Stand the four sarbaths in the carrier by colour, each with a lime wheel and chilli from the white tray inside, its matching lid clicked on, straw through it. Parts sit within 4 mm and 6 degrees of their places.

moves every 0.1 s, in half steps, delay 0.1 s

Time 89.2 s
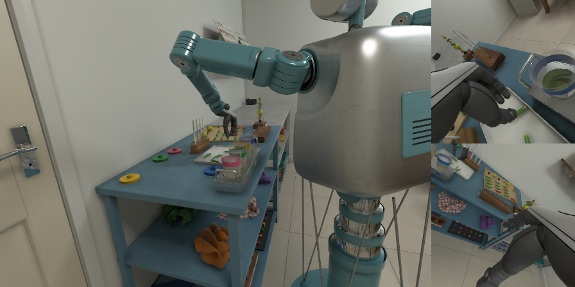C516 R665512517500600500424500565096t515488623i521606624m504606625e726466445 L511569517500600499438499422021t515471625i521436625m504435625e478481441

L499572526503490500500
L498556510502492501500
L499532502
L498512499
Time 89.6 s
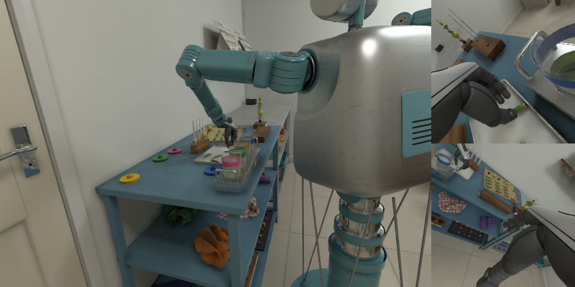C516 R665512517500600500424500565096t515488623i521606624m504606625e726466445 L511584522500600500443500418021t515471625i521436625m504435625e480490451

L498502499500500500500
hold
hold
L500514500
L501530498e505512513
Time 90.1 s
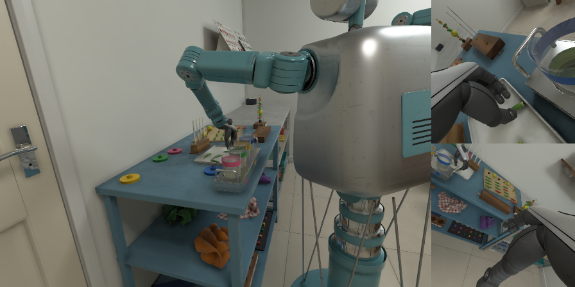C516 R665512517500600500424500565096t515488623i521606624m504606625e726466445 L511584522500600500443500418021t515471625i521436625m504435625e480491451

L503534500e509510518
L500526500e511502520
L498516499e506502512
Le504496505
